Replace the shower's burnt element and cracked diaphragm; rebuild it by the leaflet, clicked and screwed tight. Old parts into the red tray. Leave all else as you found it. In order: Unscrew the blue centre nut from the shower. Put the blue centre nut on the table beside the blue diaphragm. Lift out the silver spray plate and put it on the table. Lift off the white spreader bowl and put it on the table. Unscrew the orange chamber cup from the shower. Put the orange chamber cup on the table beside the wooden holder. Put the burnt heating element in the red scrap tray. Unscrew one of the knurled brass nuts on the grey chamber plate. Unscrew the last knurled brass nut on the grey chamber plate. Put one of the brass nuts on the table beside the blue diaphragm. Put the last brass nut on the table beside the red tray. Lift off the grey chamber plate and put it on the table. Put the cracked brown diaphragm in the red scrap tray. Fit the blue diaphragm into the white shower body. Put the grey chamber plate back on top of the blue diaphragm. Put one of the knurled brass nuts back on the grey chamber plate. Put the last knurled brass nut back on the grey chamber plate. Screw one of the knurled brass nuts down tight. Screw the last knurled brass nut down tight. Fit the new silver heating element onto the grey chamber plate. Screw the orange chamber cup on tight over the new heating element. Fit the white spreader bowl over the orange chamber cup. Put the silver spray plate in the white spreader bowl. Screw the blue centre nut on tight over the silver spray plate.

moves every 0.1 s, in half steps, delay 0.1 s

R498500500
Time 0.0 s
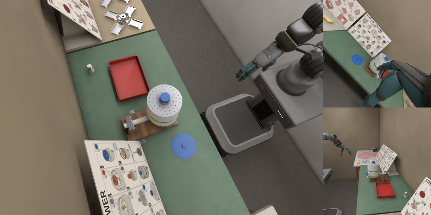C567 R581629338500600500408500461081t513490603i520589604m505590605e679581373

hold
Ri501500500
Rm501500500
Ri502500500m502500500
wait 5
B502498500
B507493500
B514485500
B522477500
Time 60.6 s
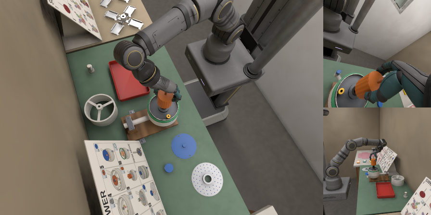C567 R509640321500600500596500471047t513509605i520568605m505569605e541595377

R493448447500532500500
R489484414500536500500
R488530391498540500500
R487564385498544500500
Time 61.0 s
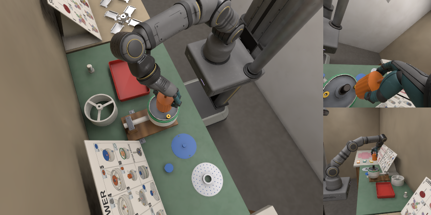C567 R508631311500600501587500451047t513509605i520568605m505569605e540597374

R488594395498546500500
R490612412498548500500
R491628432498548500500
R493636449498548502500
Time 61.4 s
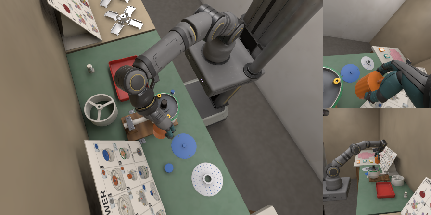C567 R506648292501600500570500429047t513509605i520568605m505569605e538605366

R495640465500546502500
R497638479500544502500e513500490
R499622492500540502500
R500604500500532502500
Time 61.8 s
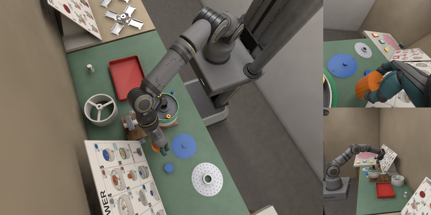C567 R505673286501600500547500412047t513509605i520568605m505569605e539606364

R499574504500520502500
R499550504
R499524504
R500510502
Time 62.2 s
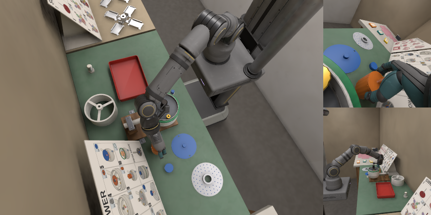C567 R505686286500600500537500407047t513509605i520568605m505569605e539607363

R500502502m500488498
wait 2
R500502502t500511499i500495500m500494499
Rt500499500i500499500m500499500
Ri500501500m500501500
R500500502t500499500i500502500m500502500
Rt500499500i500503500m500502500
Rt500498500i500503500m500503500
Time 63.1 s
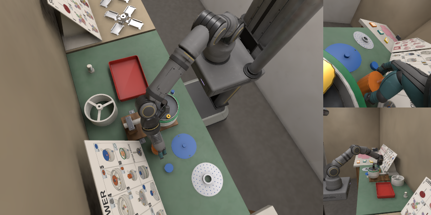C567 R505687286500600500537500407051t513507605i520570605m505571605e539607363

Rt500492500i500507500m500507500
R498496500t500494500
R498482502
R500462502i500502500
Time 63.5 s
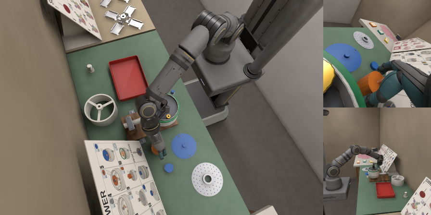C567 R505686286500600500537500407064t513501605i520577605m505577605e539607363

R499432504
R501408508
R501386524498502500500
R504378543500506500500
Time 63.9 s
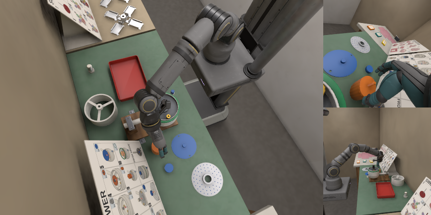C567 R505674286500600500537500407065t513500605i520578605m505578605e541603365

R505380567500508500500
R509392586500510500500
R510412604500512498500
R511432614500512498500
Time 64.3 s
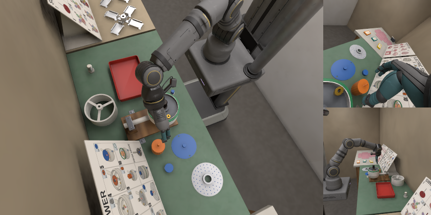C567 R506656296499600499533500405065t513500605i520578605m505578605e548592375

R511462612502512498500
R508488602502512500500
R506512575
R504526547
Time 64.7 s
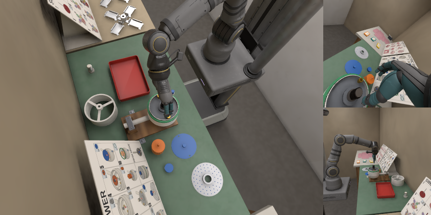C567 R508647317499600499524500403065t513500605i520578605m505578605e558583389

R501522522502502498500
R499512508
hold
hold
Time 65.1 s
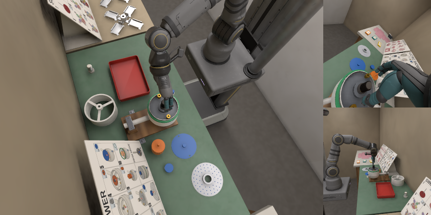C567 R509650322500600500523500403065t513500605i520578605m505578605e560582392

hold
R500516502t500505500i500495500m500494500
R500532502t500511500i500489500m500489500
R498544500t500512500i500488500m500488500
R498544500t500501500i500499500m500499500
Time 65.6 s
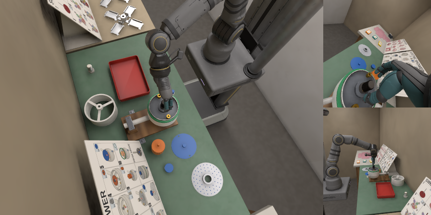C567 R509654322500600500523500403051t513507605i520571605m505571605e559582391

R500536500t500506500i500498500m500497500
R500526502t500501500i500497500m500497500
Rt500504500i500495500
Rt500503500i500498500
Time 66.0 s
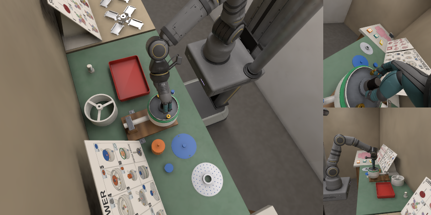C567 R509660322500600500523500403042t513512605i520566605m505566605e557583390

Rt501512498i499495499m500494498
Rt500501500i500499500m500499500
Rt500499500
Rt499500501i500498501m500499501
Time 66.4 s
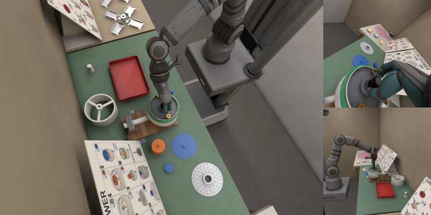C567 R509660322500600500523500403031t513519604i520563605m505562604e557583390

Rt500504500i500495500m500495500
Rt500505500i500494500
Rt500505500i500494500m500495500
Rt500505500i500494500m500495500
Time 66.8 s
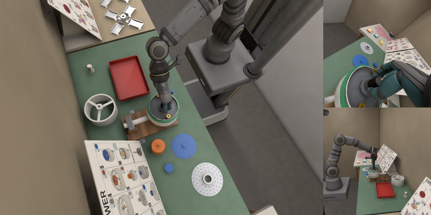C567 R509660322500600500523500403026t513520605i520558606m505559605e557583390

Rt500504500i500494500m500495500
Rt500505500i500494500m500495500
Rt500504499i500497499m500498499
Rt501514495i499493497m500494497
Rt502523491i498489495m500490495
